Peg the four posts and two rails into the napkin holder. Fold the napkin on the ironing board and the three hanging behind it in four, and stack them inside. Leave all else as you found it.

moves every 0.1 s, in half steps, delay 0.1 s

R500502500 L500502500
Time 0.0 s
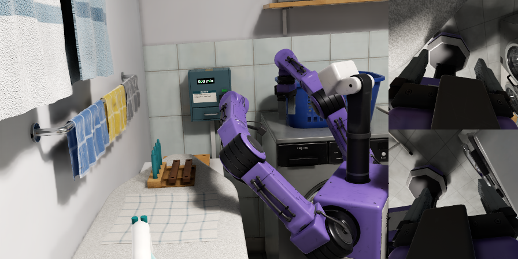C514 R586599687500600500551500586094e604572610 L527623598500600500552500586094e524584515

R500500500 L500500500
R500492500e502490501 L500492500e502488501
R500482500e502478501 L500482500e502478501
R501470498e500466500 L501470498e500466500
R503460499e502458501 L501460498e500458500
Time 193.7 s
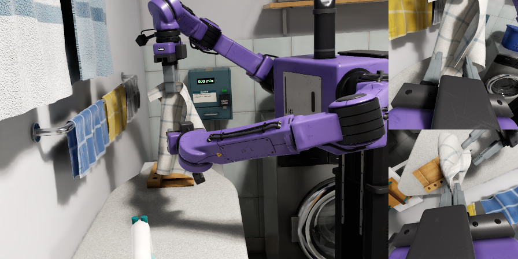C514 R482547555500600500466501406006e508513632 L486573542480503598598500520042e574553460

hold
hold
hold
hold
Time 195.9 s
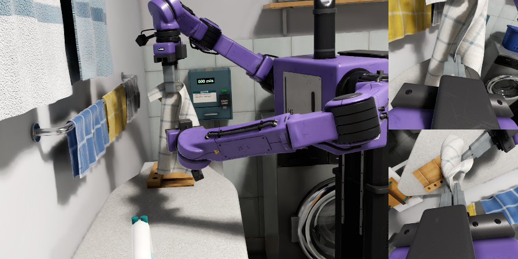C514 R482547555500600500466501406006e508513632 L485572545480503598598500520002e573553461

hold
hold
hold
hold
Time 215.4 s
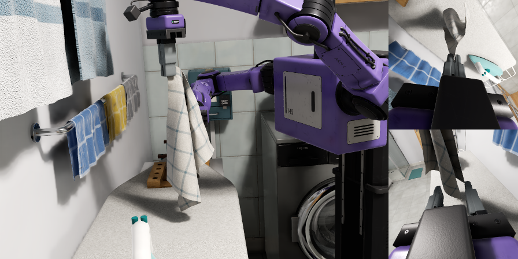C514 R490575549485518403401500515044e512561685 L484531509500600500555500417002e562505499

L501500498500474500500
L501500498500472500500
L501500498500472500500
L501500498500472500500
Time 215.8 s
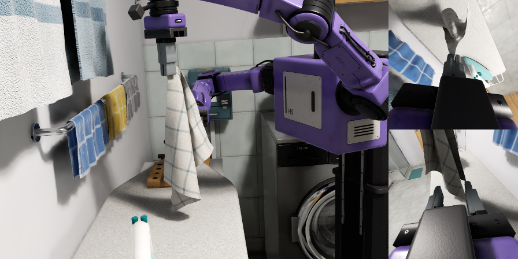C514 R490575549485518403401500515044e512561685 L484531509500600500567500426002e562504500

L502500501500474500500
L502502501500474500500
L501502498500472500500
L501500498500472500500
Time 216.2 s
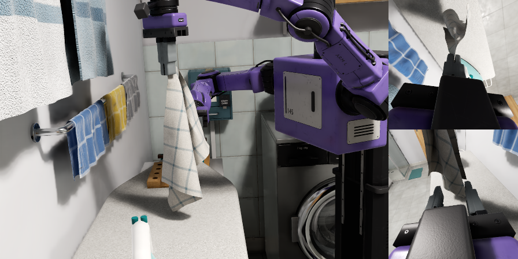C514 R490575549485518403401500515044e512561685 L484531509500600500580500440002e563503501

L501500498500472500500
L501500498500474500500
L501500498500474500500
L500500500500472500500
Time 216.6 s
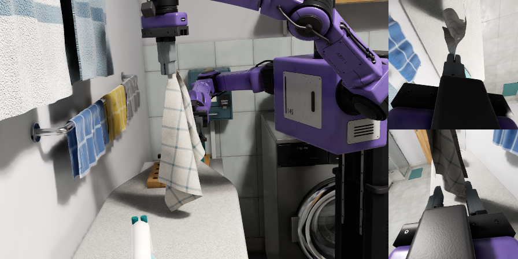C514 R490575549485518403401500515044e512561685 L484530508500600500589500455002e563503502

L500500500500472500500
L500500500500472500500
L503500499500474500500e497502501
L503502499500474500500
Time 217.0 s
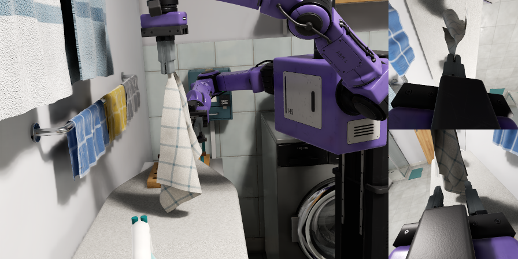C514 R490575549485518403401500515044e512561685 L483530508500600500596500472002e563502503

L501502498500482500500
L501502498
hold
hold
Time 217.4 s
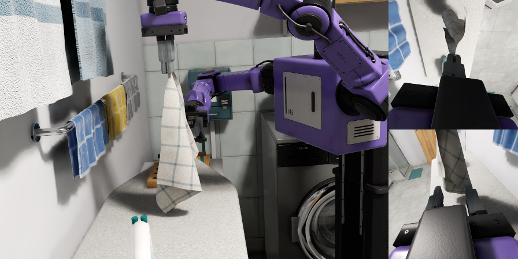C514 R490575549485518403401500515044e512561685 L483530508500600500598500481002e563503503

hold
hold
hold
hold
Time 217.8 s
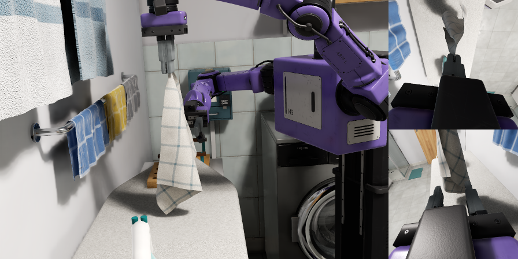C514 R490575549485518403401500515044e512561685 L484530508500600500598500481002e563503503

hold
hold
hold
hold
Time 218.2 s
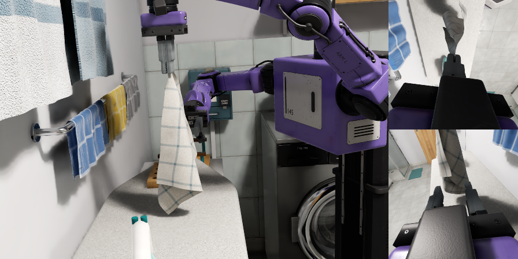C514 R490575549485518403401500515044e512561685 L483530508500600500598500481002e563503503

hold
hold
hold
hold
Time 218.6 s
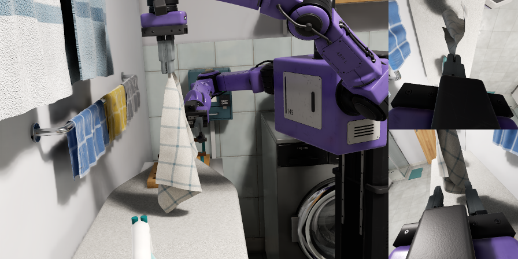C514 R490575549485518403401500515044e512561685 L483530508500600500598500481002e563503503

hold
hold
hold
hold
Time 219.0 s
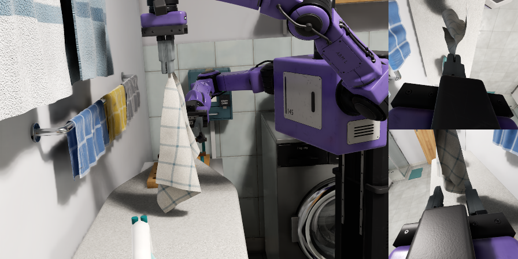C514 R490575549485518403401500515044e512561685 L484530508500600500598500481002e563503503

hold
hold
hold
hold
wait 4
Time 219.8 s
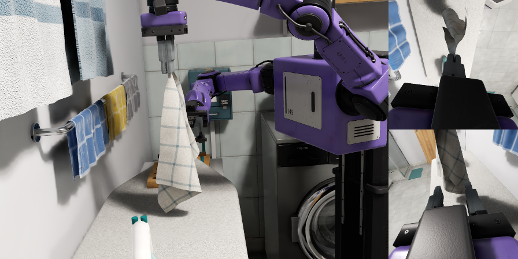C514 R490575549485518403401500515044e512561685 L483530508500600500598500481002e563503503

hold
hold
hold
hold
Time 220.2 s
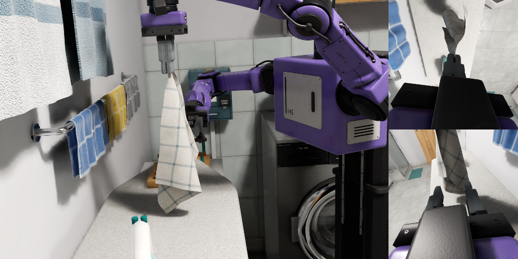C514 R490575549485518403401500515044e512561685 L483530508500600500598500481002e563503503

hold
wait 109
R505502485498496499510
R510502470496490499500
R513502458496486501500
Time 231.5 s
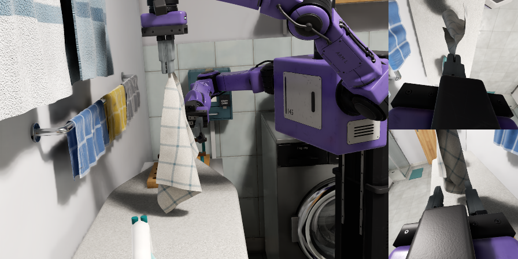C514 R490575548486517402401500514054e511561685 L484529508500600500598500481002e563503503

R513502456496486501500
R513500458496486501500
R513500462496486499500
R507500475
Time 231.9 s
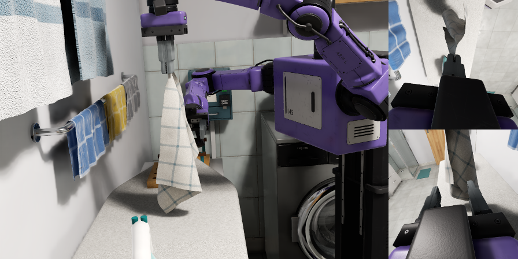C514 R492575540495514401400500505054e506558678 L483530508500600500598500481002e563502503

R504502489500496500500
hold
hold
hold
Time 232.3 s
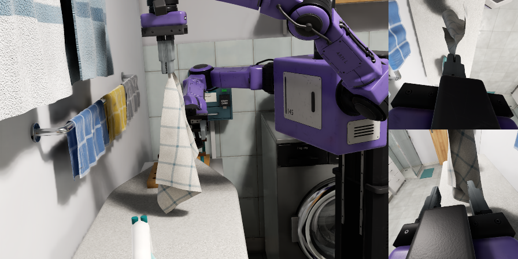C514 R493574537498514401400500502054e504554674 L483530508500600500598500481002e563503503

R500502487
R500504475
R501504466
R499504466
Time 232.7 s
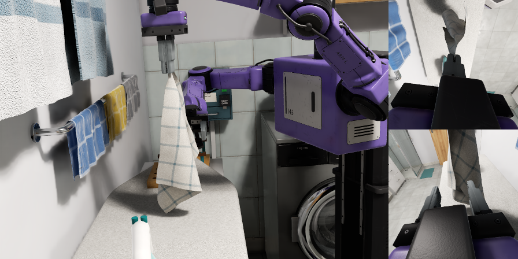C514 R493574536498514401400500502054e503556673 L484530508500600500598500481002e563503503

R501504466
R499504468
R500502468
R499502468
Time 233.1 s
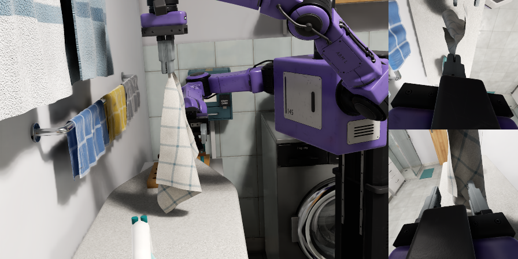C514 R493575529498514401400500502054e501560667 L484530508500600500598500481002e563502503

R501504466
R500504468
R501504479
hold
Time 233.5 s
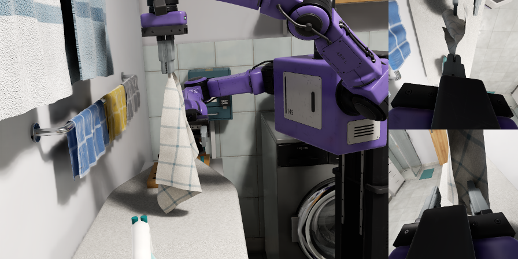C514 R493575523498514401400500502054e499564661 L483530508500600500598500481002e563502503

hold
hold
hold
hold
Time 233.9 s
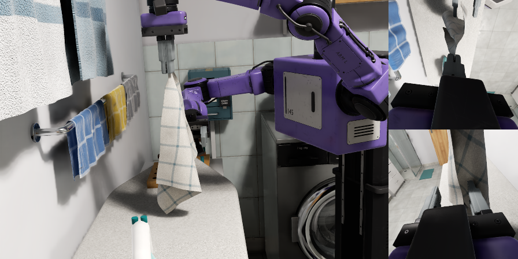C514 R493575522498514401400500502054e499565660 L484530508500600500598500481002e563503503

hold
hold
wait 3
R498502499500500500490
R498504499500500500480
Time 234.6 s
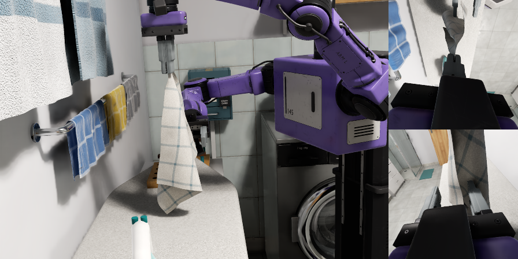C514 R493575522498514401400500502054e499565660 L484530508500600500598500481002e563503503

R496504499
R497504501500500500490
R496502501
R496502501500500500490
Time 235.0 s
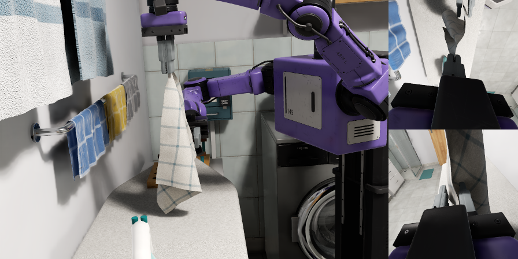C514 R493576522498514401400500502024e499564660 L483530508500600500598500481002e563503503

hold
R498504499
R498504499
hold
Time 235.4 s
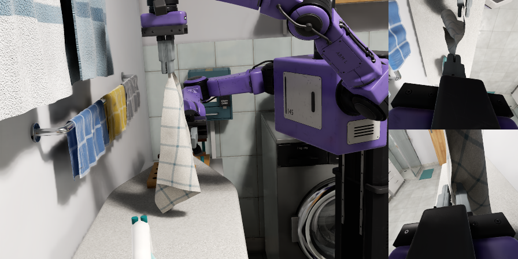C514 R492576522498514401400500502014e499563660 L484530508500600500598500481002e563503503

hold
R500502500500500500493
R500502500500500500493
R500502500500500500495
